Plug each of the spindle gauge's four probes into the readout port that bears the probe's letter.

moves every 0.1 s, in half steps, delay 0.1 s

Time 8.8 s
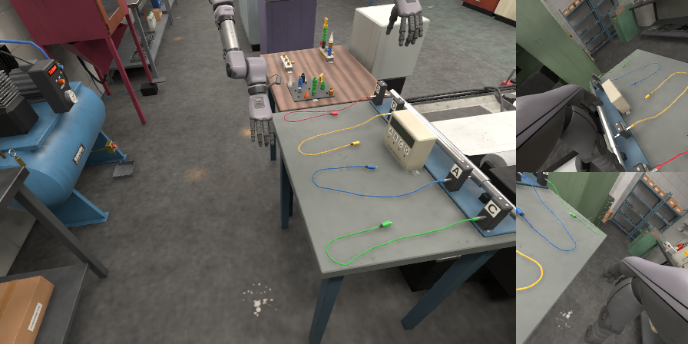C544 R495644453500600500513500401096t515488623i526605624m505606625r484606622l460602603e461536525 L618589514500600500486500599096t515512623i526395624m505394625r484394622l460398603e609549620

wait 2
Lr501511501l500502501
Lr504542494l505524507
Lr505563467l511553495
Lr504551447l512561467
Lr501523457l507539453
Lr500504478l502511465
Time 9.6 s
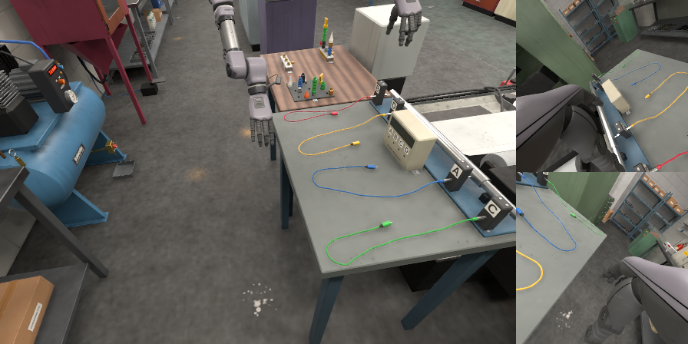C544 R495644453500600500513500401096t515488623i526605624m505606625r484606622l460602603e461536525 L618589514500600500486500599096t515512623i526395624m505394625r489457592l471451598e609549620

Lr500501493l499498485
Lr500500495l500499494
L499504504502502499500t500497501i500503501m500504500
L497510510503506497500t500493501i499507501m500507500
L495520517507510495500t500490501i499510501m500510500r500500499
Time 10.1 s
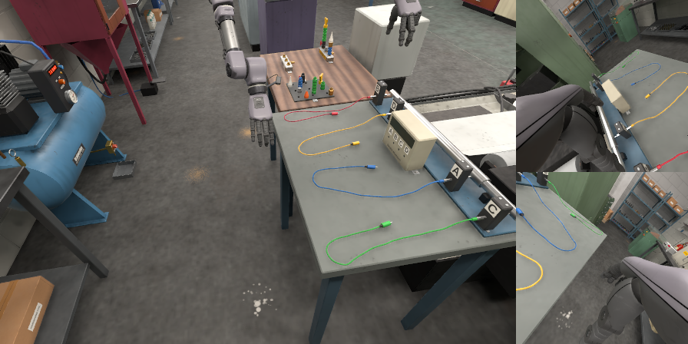C544 R495644453500600500513500401096t515488623i526605624m505606625r484606622l460602603e461536525 L617590514500600500487500599096t515512623i526395625m505394625r489460567l473462560e609549620

L492528524510514492500t500489501i499510500m500511500
L491536533514520491500t500490500i499510500m500511500
L488542543517524489500t500489500i499510500m500511500
L487546547517526489500t500489500i499511500m500511500
L484548549517528489500t500489500i499510500m500511500
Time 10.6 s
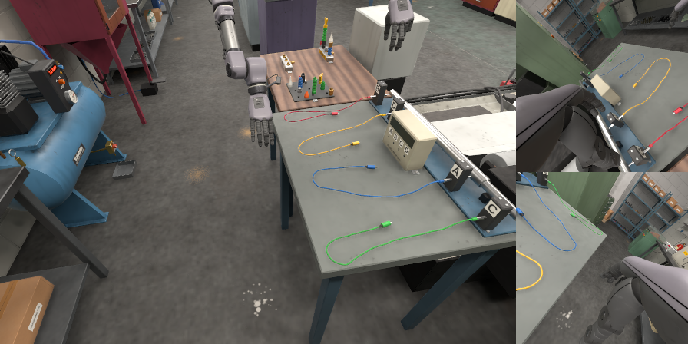C544 R495644453500600500513500401096t515488623i526605624m505606625r484606622l460602603e461536525 L616597522508599509501490600069t515496625i524412626m505411625r489460566l473462560e606551622

L486540543516526490500t500489500i499510500m500511500
L488534536514524493500t500490500i499510500m500511500
L491526529511518494500t500491500i499511500m500511500
L493518522509514497500t500492500i499506500m500505500
L497510514506508498500t500497500i500504500m500504500
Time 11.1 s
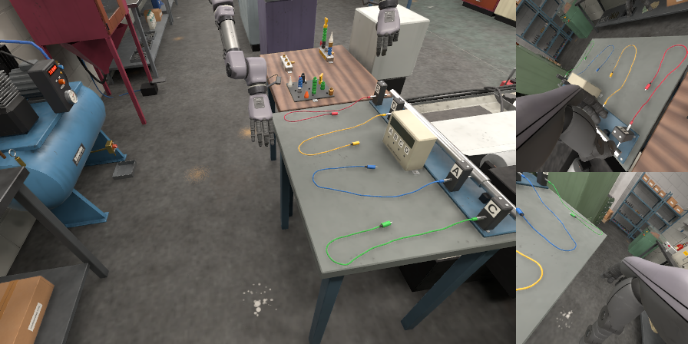C544 R495644453500600500513500401096t515488623i526605624m505606625r484606622l460602603e461536525 L613607533519596519521477595037t515480625i523428626m505428625r489460566l473462560e601554626

L500504506t500496500
Lt500497499i500504499m500503499l500500499
Lt500498500i500501500m500501500
hold
Lm500499500 B502501499
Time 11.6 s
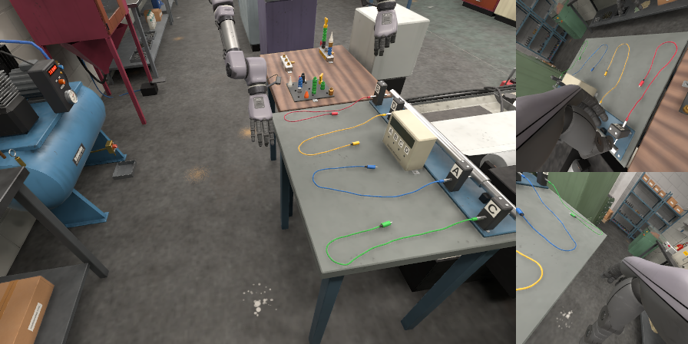C544 R495644453500600500513500401096t515488623i526605624m505606625r484606622l460602603e461536525 L613608535521596521524474594026t515474624i522433625m505433625r489460566l473462559e600554627

Ll500500501 B507502495
B514504490
B522506484
B529508479
B536510474
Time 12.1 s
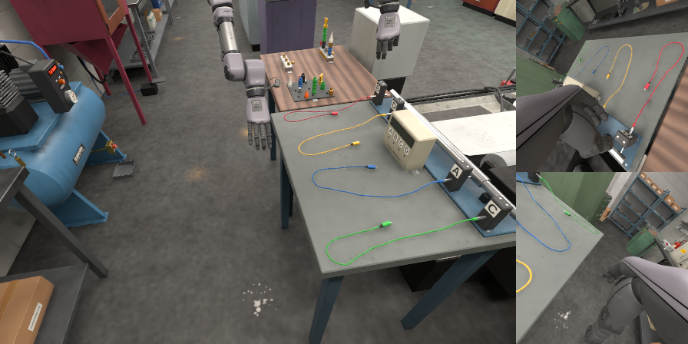C544 R493644447500600500510500400096t515488623i526605624m505606625r484606622l460602603e461536521 L613608525521596520527474593027t515474625i522432626m505432625r489460566l473462560e603554619

B542511470
B548513466
B554514461
B560515457
B564516454
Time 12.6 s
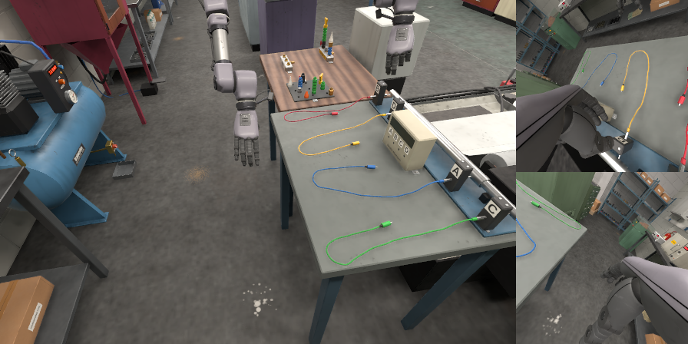C544 R481644423500600500496500400096t515488623i526605624m505606625r484606622l460602603e459536499 L610608484524596517540474588027t515474625i522432626m505432625r489460566l473462560e614554577

B567517452
B569518451
B571518449
B573518447
B573517448
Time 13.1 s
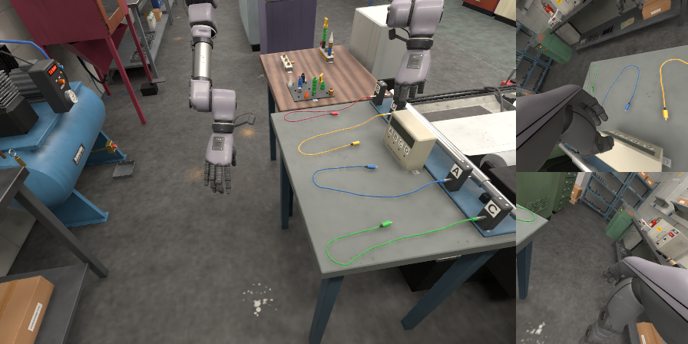C544 R463644397500600500480500402096t515488623i526605624m505606625r484606622l460602603e454536478 L600608436526596513553475581027t515474625i522432626m505432625r489460566l473462560e618554533

B575518447
B573518447
B570518449
B568517451
B565516454
